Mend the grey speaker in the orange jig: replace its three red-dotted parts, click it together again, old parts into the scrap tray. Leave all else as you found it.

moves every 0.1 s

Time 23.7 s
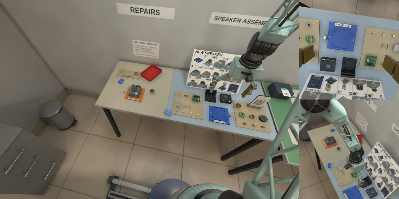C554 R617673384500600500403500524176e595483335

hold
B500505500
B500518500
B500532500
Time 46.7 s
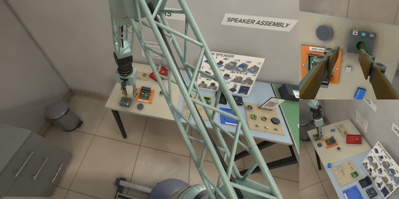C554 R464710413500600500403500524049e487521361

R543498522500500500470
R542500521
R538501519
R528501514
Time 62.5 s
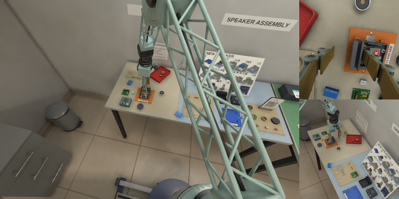C554 R492717439500600500476500403083e510534377

R499494496
R498493495
R498492494
R498493492
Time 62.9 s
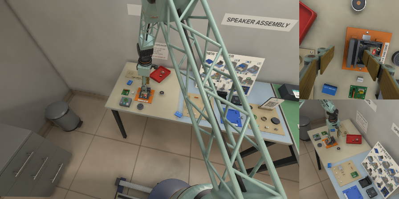C554 R492714437500600500476500403083e509531375

R498494491
R498495490
R498496490
R497497489
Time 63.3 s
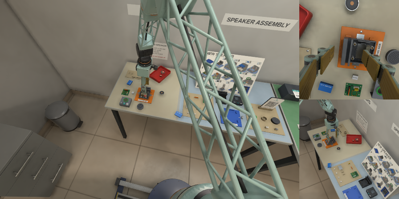C554 R491712433500600500476500403083e509527373

R497499490
R498500491
R499499493
R499498495
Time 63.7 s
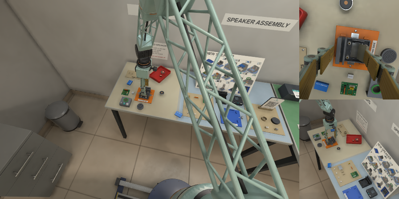C554 R490711429500600500476500403084e508525371

R499498498
hold
hold
hold
hold
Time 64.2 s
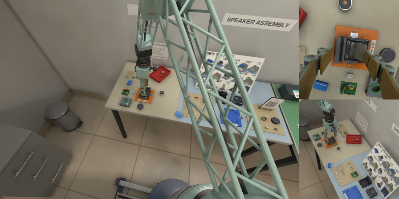C554 R489710429500600500476500403084e507524371

R500498498500509500486
R500495496500519500500
R499493495500529500500
R498492493500536500500
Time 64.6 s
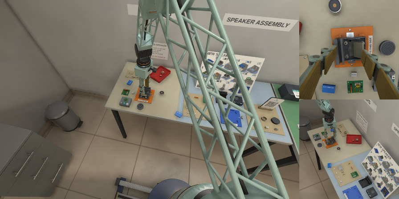C554 R489708427500600500452500413070e507522370

R498492492500538500500
R498491492500539500500
R498492493499540500500
R498492493499539500500
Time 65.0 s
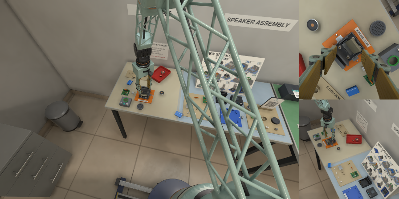C554 R488705424500600501411500455070e507518367

R498492492499539500500
R498493491500540500500
R498497491500538500500
R499514494499526500500
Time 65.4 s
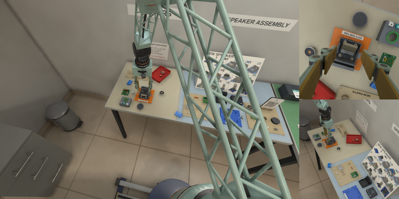C554 R488702421500600501400500507070e506515365

R500532498499511500500
R500536501500503500500
R500526500
R500512499
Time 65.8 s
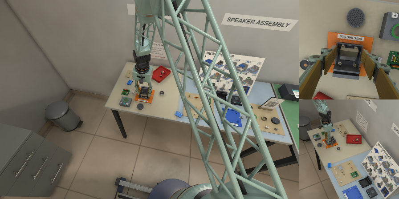C554 R487714420500600500403500524070e504525370

hold
R500500500
hold
hold
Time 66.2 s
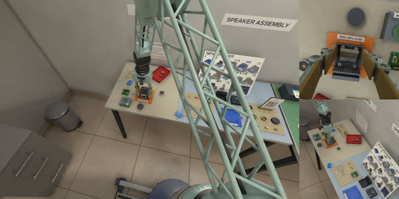C554 R487716420500600500403500524070e504525370

hold
R500500500500500500474
R500500500
hold
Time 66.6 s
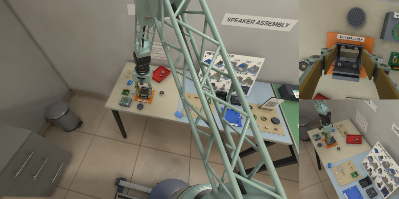C554 R487716420500600500403500524068e504525370

hold
hold
hold
R500496500
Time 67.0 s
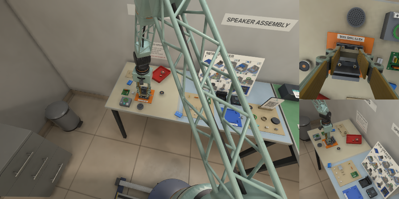C554 R487716420500600500403500524049e504525370

R500488500500500500494
R500478500
R500471500
R502473503499501500500
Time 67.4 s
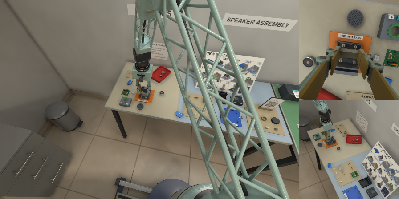C554 R487707420500600501403500524049e505518367

R505483510499502500500
R510493520499505500500
R516499532499508500500
R521501540500511500500
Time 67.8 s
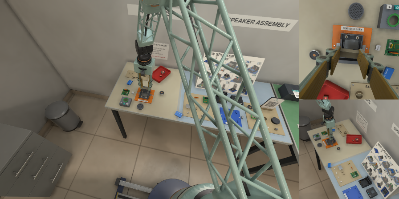C554 R492702428500600499405500531049e510518368

R523504544501512500500
R523504545502511500500
R523504545502511500500
R523506545502512500500
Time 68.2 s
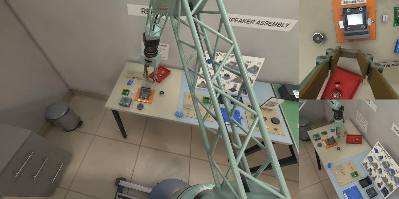C554 R502704447500600498412501547049e519528376

R523507545502512499500
R523508545503511499500
R521509542503511499500
R518511534503509500500
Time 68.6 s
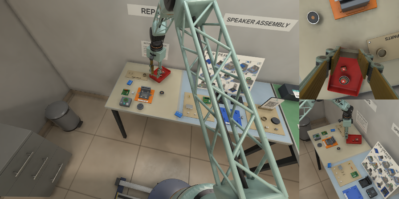C554 R512707466500600498421502562049e526541383

R512511524503506500500
R506509513503504500500
hold
hold
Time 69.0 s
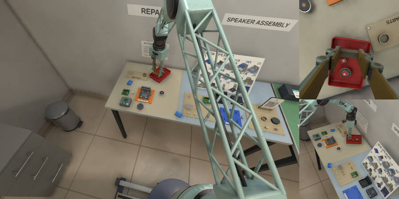C554 R516711473499600500426500567049e528547386

hold
hold
R500509501
R500518501
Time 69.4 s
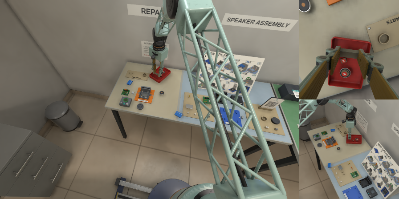C554 R515711473500600500426500567049e528548386

R500520501
R500515499
R500508499
hold
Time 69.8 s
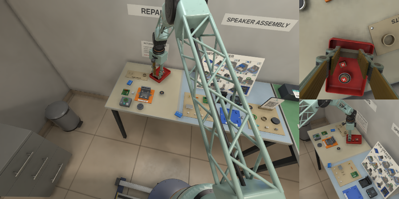C554 R516718473500600500426500567049e528553388

hold
hold
R500500500500501500513
hold
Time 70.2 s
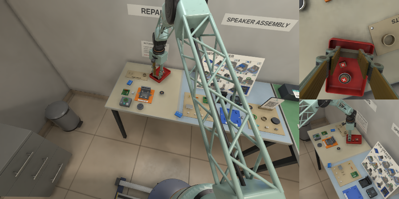C554 R516718473500600500426500567049e528553388

hold
hold
R500498500
R500490500
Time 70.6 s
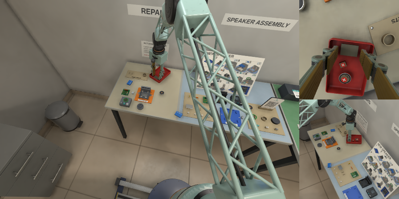C554 R515718473500600500426500567062e528552388

R500481500
R499476500
R496478499500503500500
R484487496500511502500
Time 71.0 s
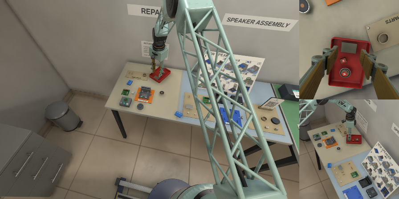C554 R515709472500600501427499569062e528545385

R470497491501519505500
R458506488501525507500
R451506487501530509500
R448506487500533511500
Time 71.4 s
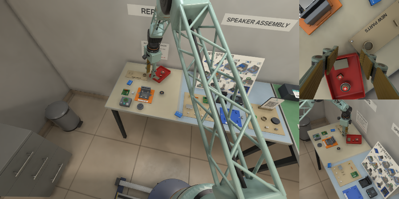C554 R498710468491600505457492590062e521542383

R448507486499533512500
R448508485498532512500
R448508486497531512500
R450509486497531513500
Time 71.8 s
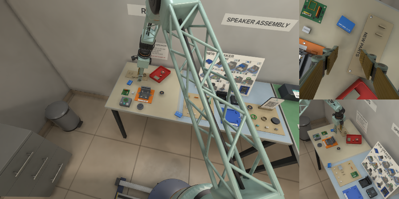C554 R475713462479597510507491599062e512541380

R453508487496528513500
R465506491496521510500
R477504494497514507500
R489502497499507505500
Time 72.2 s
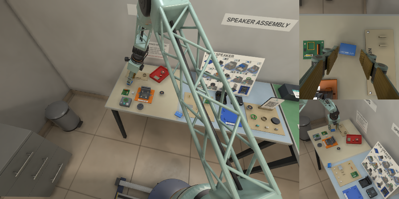C554 R460716458472595514539498592062e505541378

hold
hold
R500500500
R499501500500499500503
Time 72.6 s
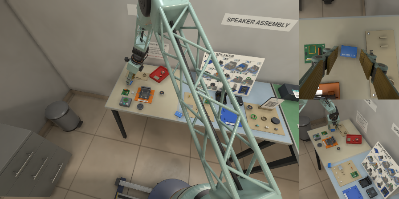C554 R459716458469594515542500591062e505541379

R499507500
R499513500
R500514501
R500511501
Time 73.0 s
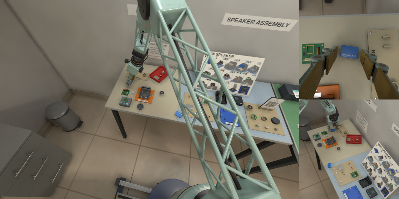C554 R458720458469594514541500591065e505545380

R500506500
hold
R500500500
hold
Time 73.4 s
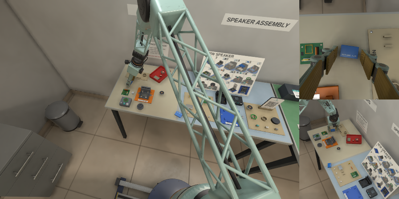C554 R458722458469594514541500591065e505546380

R500500500500500500479
hold
hold
hold
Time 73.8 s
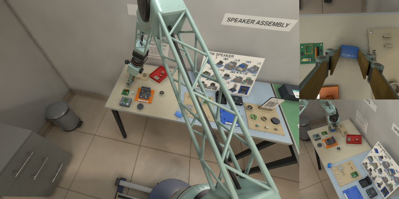C554 R458722458469594515541500591049e505546380

hold
hold
R500499500500500500494
R500490500500497499500
R502479498502491497500
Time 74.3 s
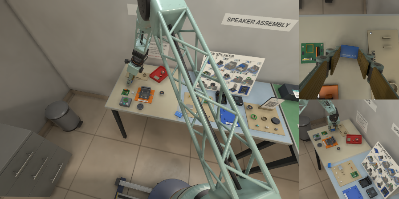C554 R458719458469594514538498592049e505545380

R508468490505476492500
R516465482507463488500
R525471473506456486500
R531480466505453485500
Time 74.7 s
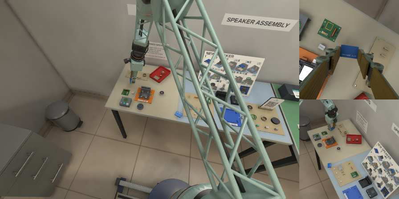C554 R466706449478597511482485597049e506531374

R533490462503453486500
R534495460502453486500
R535502460500452487500
R533507462499453487500
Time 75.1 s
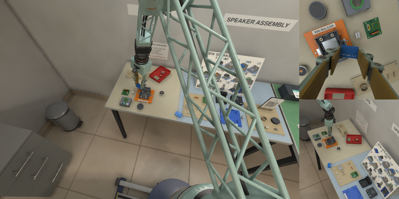C554 R479704434489599506426488566049e508521369

R528513469498459489500
R521517476497467491500
R512519487497481494500
R503520496
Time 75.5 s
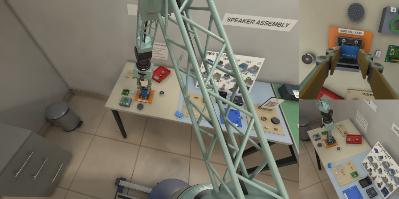C554 R488710424499600501403499524049e506522369

R500513499
hold
R500499499
hold
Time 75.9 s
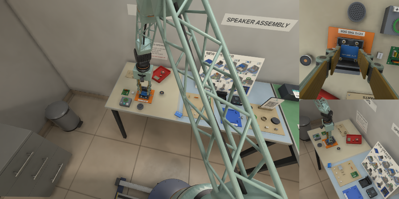C554 R488714423500600500403500524049e505525371

hold
hold
R500502500500499500500
R500505500
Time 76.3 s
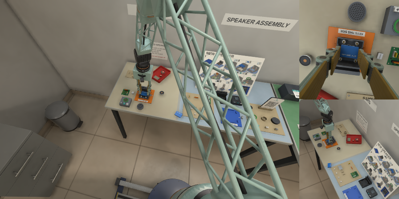C554 R488714423500600500403500523049e505525371

R500506500
R500505500
hold
hold
hold
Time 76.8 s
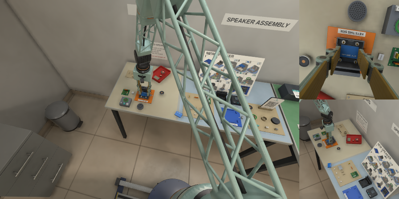C554 R488716423500600500403500523049e505527372

R500500500500500500510
R500500500500500500506
hold
hold
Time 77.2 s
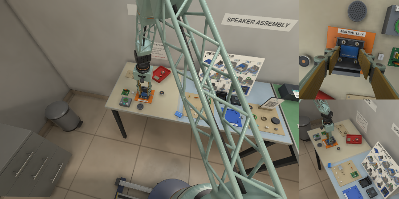C554 R488716423500600500403500523055e505527372

R500496500
R500490500
R500485500
R500485500
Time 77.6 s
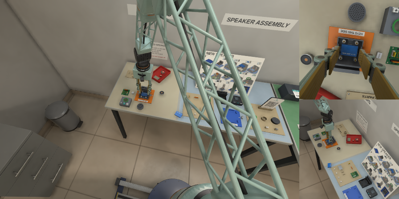C554 R488711423500600500403500523055e506524370

R500489500
R500495500
hold
R500500500
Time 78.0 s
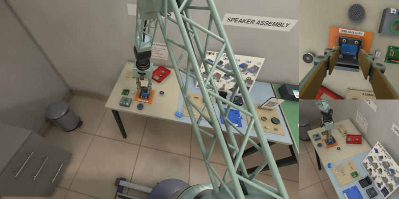C554 R488709423500600500403500523055e506522369

hold
R496500501500500500460
R488501503500500500460
R476502505500500500460
R465503506500500500468
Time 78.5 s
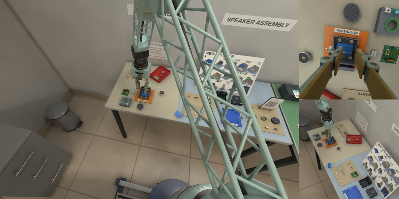C554 R483710425500600500403500523029e503523369

R457504508
R453506509
R454508509
R458510508
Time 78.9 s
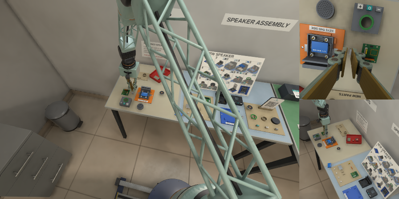C554 R464712428501600499403501523011e490531368

R466510507501499501500
R478511505
R489508503
R497504500
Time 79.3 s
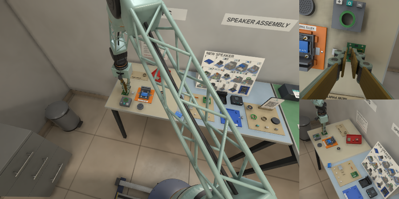C554 R453716431502600499403502522011e483537368

hold
hold
hold
hold
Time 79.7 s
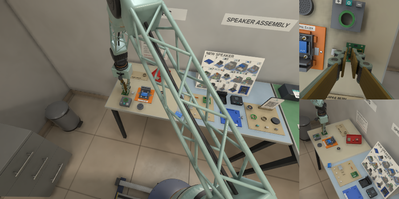C554 R453716431500600500403500522011e484537368

R501508501500501500500
R501515501
R500517500500501500500
R499512500
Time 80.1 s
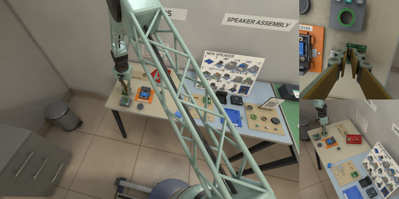C554 R453721431500600500403501524011e483541369

R500507500
hold
hold
hold
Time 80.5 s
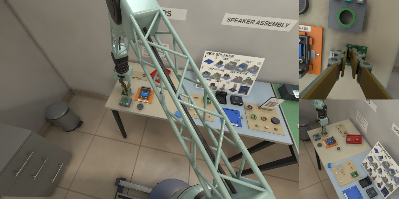C554 R453723431500600500403500524011e483542370

hold
R499500500
R498501501500499500500
hold
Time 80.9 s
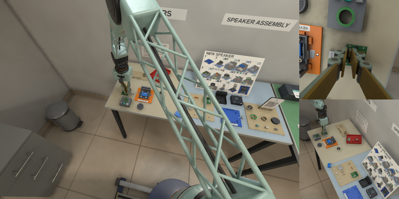C554 R453723431500600500403500523011e483542370

hold
hold
R500501499500500500489
hold
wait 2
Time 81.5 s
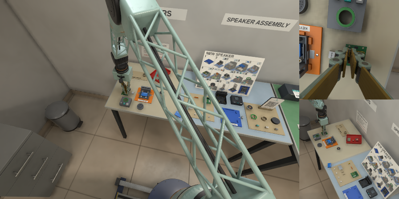C554 R453723431500600500403500523006e483542370

R500500501
hold
R500496500
R500488500
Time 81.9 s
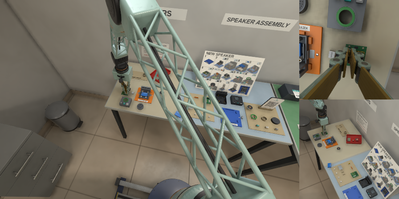C554 R453723431500600500403500523006e483542370

R503481499
R509478498
R519479495
R531480492
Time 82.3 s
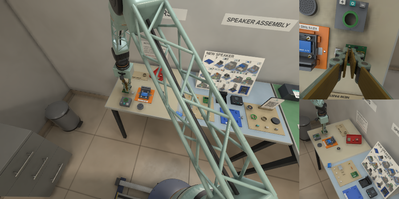C554 R455715430500600501403500523006e486533367

R540483490
R545486489
R546489489
R547493489
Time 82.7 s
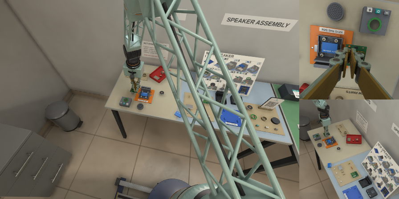C554 R475708425499600501403499523006e498523367

R544499490
R538508491
R526515494499501499500
R512517497
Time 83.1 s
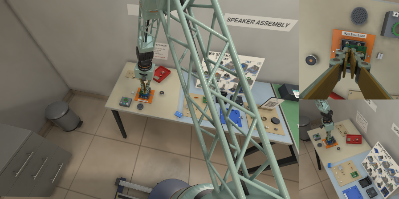C554 R491710421499600500403499524006e508521369

R503513500
hold
hold
hold
